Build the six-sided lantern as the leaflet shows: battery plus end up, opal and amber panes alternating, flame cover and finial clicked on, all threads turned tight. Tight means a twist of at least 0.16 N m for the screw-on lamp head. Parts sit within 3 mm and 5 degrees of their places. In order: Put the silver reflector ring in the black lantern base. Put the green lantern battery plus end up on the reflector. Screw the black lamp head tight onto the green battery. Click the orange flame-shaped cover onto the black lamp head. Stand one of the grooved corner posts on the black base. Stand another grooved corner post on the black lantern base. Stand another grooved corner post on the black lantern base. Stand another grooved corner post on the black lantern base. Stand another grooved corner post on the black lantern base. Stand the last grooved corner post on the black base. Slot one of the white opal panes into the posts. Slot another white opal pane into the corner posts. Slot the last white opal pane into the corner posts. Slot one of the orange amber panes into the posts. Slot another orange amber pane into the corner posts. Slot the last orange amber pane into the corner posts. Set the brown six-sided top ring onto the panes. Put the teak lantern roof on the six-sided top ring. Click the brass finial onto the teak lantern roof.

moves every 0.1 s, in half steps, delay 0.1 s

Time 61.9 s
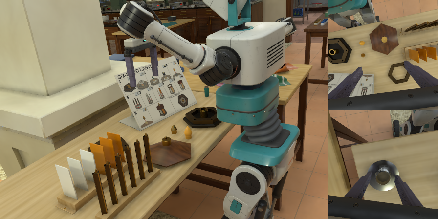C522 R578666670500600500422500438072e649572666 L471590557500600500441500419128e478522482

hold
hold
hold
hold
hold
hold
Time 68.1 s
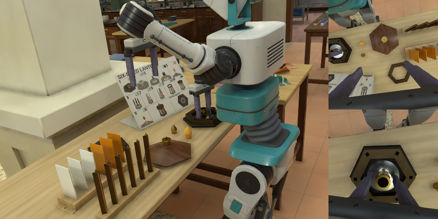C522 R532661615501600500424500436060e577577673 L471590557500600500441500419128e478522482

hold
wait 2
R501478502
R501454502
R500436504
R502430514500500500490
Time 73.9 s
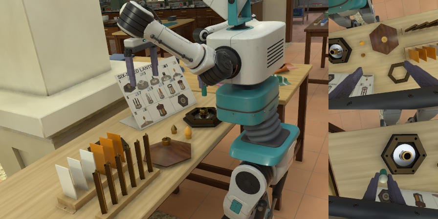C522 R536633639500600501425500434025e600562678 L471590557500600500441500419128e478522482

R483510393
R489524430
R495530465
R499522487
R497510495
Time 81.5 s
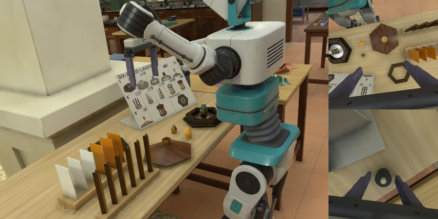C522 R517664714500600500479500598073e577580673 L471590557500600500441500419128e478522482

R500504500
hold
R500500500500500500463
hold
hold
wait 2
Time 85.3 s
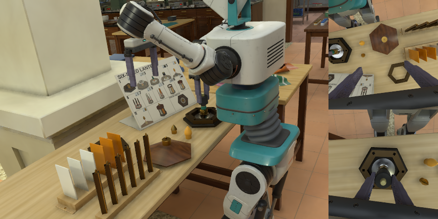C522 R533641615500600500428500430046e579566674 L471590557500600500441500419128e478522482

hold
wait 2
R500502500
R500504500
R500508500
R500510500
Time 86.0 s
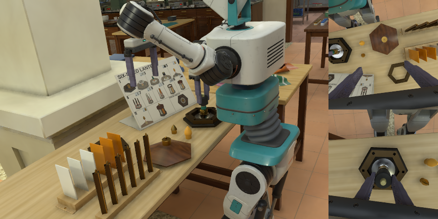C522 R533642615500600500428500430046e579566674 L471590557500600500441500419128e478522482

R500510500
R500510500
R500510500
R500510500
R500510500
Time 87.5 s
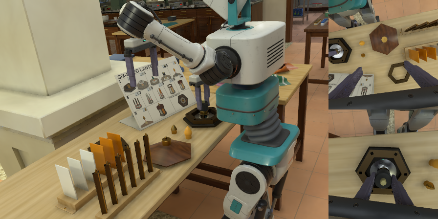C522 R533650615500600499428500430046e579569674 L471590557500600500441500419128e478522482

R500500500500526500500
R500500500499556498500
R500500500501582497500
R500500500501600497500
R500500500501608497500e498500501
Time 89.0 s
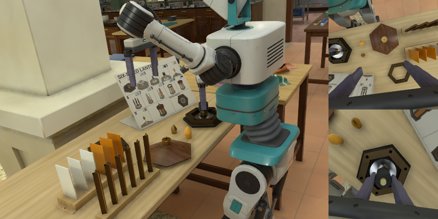C522 R532650615500600500521500598046e579575674 L471590557500600500441500419128e478522482

R502500499499612498500
R502500499499612498500e503504501
R502500499499610498500
R502500499501610497500
R502500499501608497500
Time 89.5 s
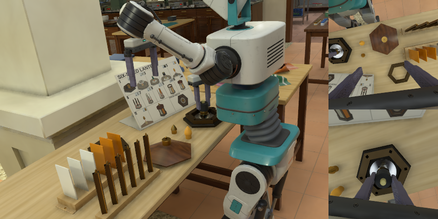C522 R532650615500600500595500531046e580578674 L471590557500600500441500419128e478522482

R502500499501590497500
R502500499501566497500
R502500499499538498500
hold
hold
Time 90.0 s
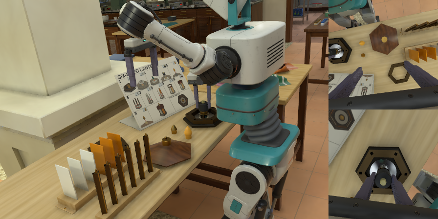C522 R533650615500600500595500469046e580580674 L471590557500600500441500419128e478522482

R501500497500500500512
hold
hold
R500500500
R498500501500494500500
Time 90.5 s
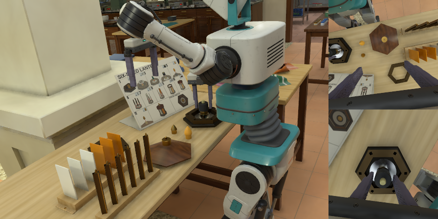C522 R533650615500600500595500469058e580580674 L471590557500600500441500419128e478522482

R499500503500474500500e497492499
R500500500500450500500
R500498500500422500500
R500498500500402500500
R500500500500394500500e499484503
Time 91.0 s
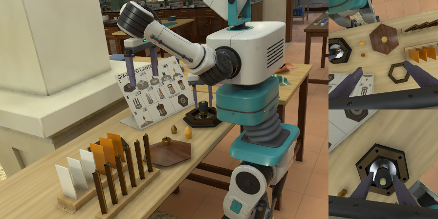C522 R533650615501600500599499515058e579578674 L471590557500600500441500419128e478522482

R500500500498392501500
R498500501498392501500
R500502500500392500500
R500500500500392500500
R500498500498392501500e500490500
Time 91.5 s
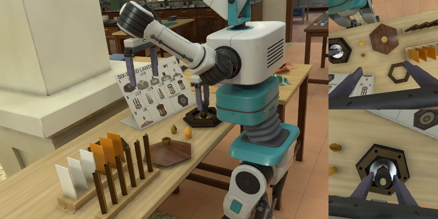C522 R533650615501600500539500592058e579575674 L471590557500600500441500419128e478522482

R500500500498392501500
R500500500501392502500
R500500500500392500500e495488498
R500500500498392501500
R500500500498392501500
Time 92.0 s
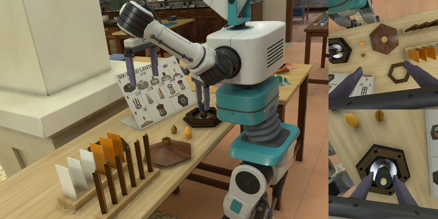C522 R533650615501600500451500587058e579573674 L471590557500600500441500419128e478522482

R500500500500392500500
R500500500500392500500
R500500500500392500500e498486501
R500500500498392501500
R499500498498390501500
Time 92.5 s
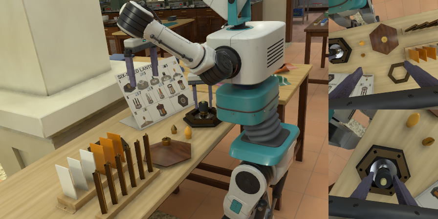C522 R533650615500600500400500493058e579570674 L471590557500600500441500419128e478522482

R500500500500392500500
R500500500500392500500
R500500500500392500500e497490499
R500500500500396500500
R500498500500414500500
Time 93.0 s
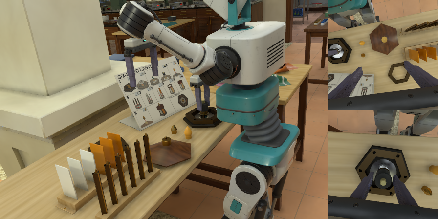C522 R533650615501600500454500411058e578569673 L471590557500600500441500419128e478522482

R500500500500438500478
R500500500500466500500
hold
hold
hold
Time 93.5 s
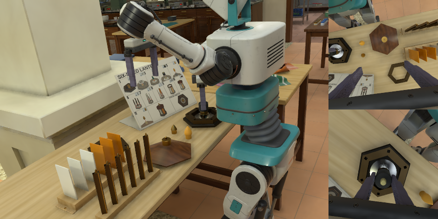C522 R533650615501600500491500400047e578569673 L471590557500600500441500419128e478522482

hold
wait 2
R500500500500526500500
R500500500500554500500
R500500500500578500500e503502501
R500500500500596500500
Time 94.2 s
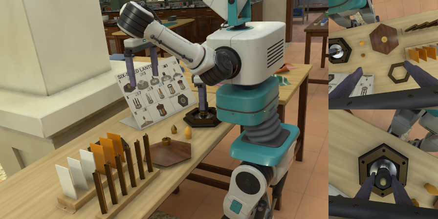C522 R533650615501600500456500410046e578569674 L471590557500600500441500419128e478522482

R500500500500606500500
R500500500500608500500
R500500500502608499500e501502502
R500500500502608499500
R500500500502608499500
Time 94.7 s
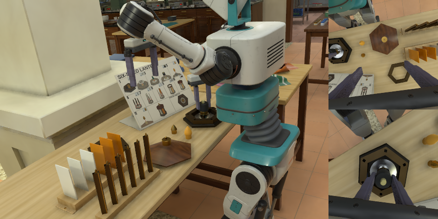C522 R533650615500600499401500489046e579571674 L471590557500600500441500419128e478522482

R500500500501608497500
R501500502501608497500e501502502
R503500501501608497500
R503500501501608497500
R502500499499608498500
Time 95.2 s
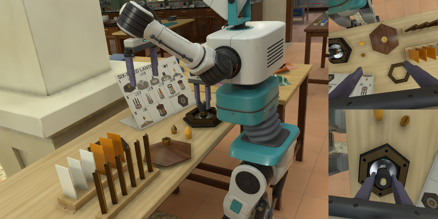C522 R532650615500600500438500579046e579573674 L471590557500600500441500419128e478522482

R502500499499608498500e500504500
R502500499499608498500
R502500499499608498500
R502500499499608498500
R502500499499608498500
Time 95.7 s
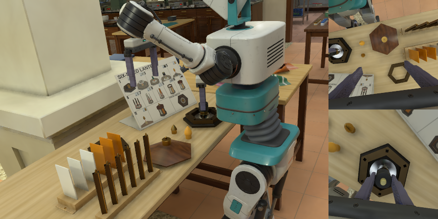C522 R532650615500600500525500597046e579575674 L471590557500600500441500419128e478522482

R502500499499608498500e500504500
R502500499499608498500
R502500499499608498500
R502500499497608499500
R502500499497604499500
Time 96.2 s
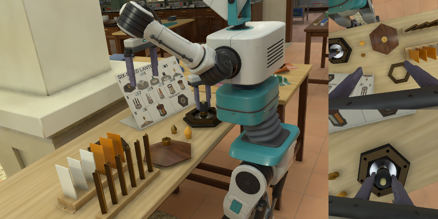C522 R532651616500600500598500520046e580578674 L471590557500600500441500419128e478522482

R501500497499588498500e500504500
R501500497499566498500
R501500497499536498500
hold
hold
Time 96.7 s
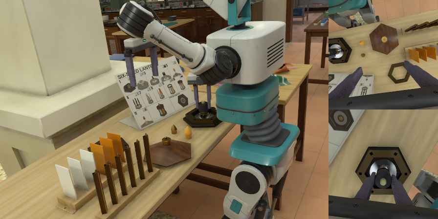C522 R533651615500600500595500469046e580579674 L471590557500600500441500419128e478522482

R501500497499500498512
hold
hold
hold
hold
R498500501500498500500
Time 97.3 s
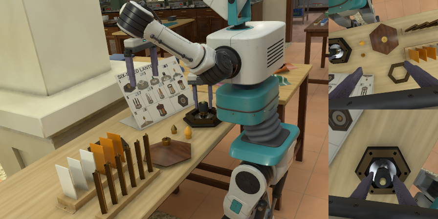C522 R533651615501600500595499469058e580579673 L471590557500600500441500419128e478522482

R499500503500494500500
R501500502500474500500
R500498500500450500500
R500498500498422501500
R500500500498402501500
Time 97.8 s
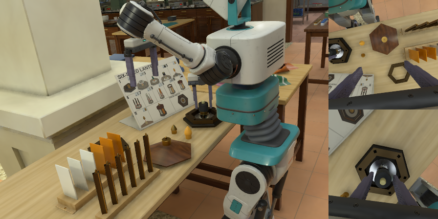C522 R533650615501600500600499505058e580578674 L471590557500600500441500419128e478522482

R500502500500394500500e496488500
R500500500500392500500
R500500500498392501500
R500500500498392501500e501488502
R500500500501390502500
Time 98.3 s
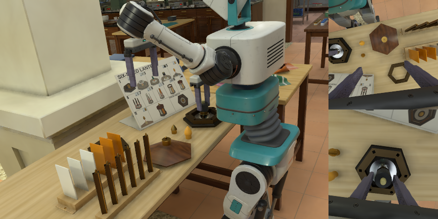C522 R533651615501600499548500588058e579576674 L471590557500600500441500419128e478522482

R498500501501390502500
R500500500500392500500
R500500500498392501500
R500500500498392501500e500486500
R500500500500392500500
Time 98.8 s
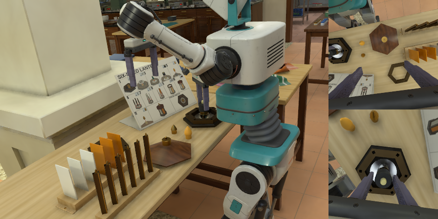C522 R533651615500600500450500587058e579573674 L471590557500600500441500419128e478522482

R499498498500392500500
R500500500500392500500
R500500500498392501500
R500500500498390501500e500486500
R500500500500390500500
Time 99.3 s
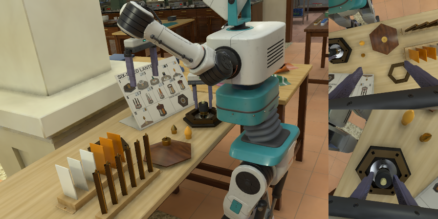C522 R533651615500600499400500502058e579571674 L471590557500600500441500419128e478522482

R500500500500392500500
R500500500500392500500
R500500500500392500500
R500500500500392500500
R500500500500396500500
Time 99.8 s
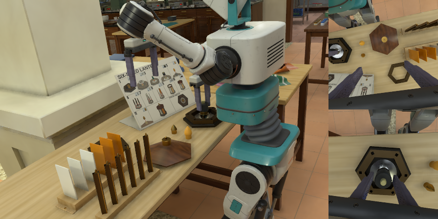C522 R533651615501600500446500416058e578570673 L471590557500600500441500419128e478522482

R500500500500414500500e497490499
R500500500500438500477
R500500500500466500500
hold
hold
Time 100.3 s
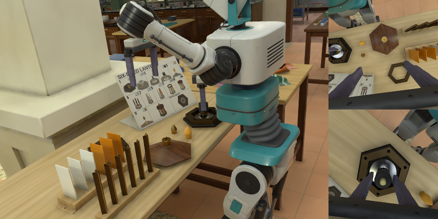C522 R533651615501600500493500400055e578568673 L471590557500600500441500419128e478522482

hold
hold
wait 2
R500500500500526500500
R500500500500554500500
R500500500500580500500
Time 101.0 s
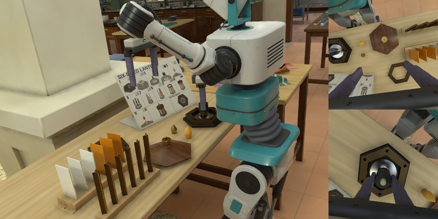C522 R533651615501600500473500404046e578569673 L471590557500600500441500419128e478522482

R500500500500598500500e503504501
R500500500500606500500
R500500500500608500500
R500500500500608500500
R500500500500608500500e499504498
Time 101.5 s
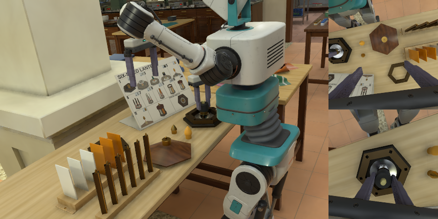C522 R533651615500600499405500468046e579571674 L471590557500600500441500419128e478522482

R500500500499608498500
R500500500501608497500
R500500500501608497500
R502500499499608498500e499506498
R502500499499608498500
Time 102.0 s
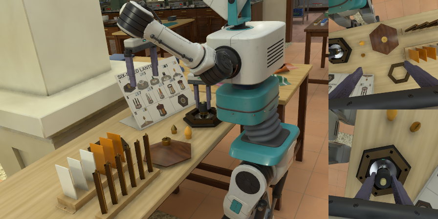C522 R532651615500600500423500564046e579573674 L471590557500600500441500419128e478522482

R502500499499602498500
R502500499499578498500
R502500499499552498500
R502500499499538498500e501496502
R502500499499536498500
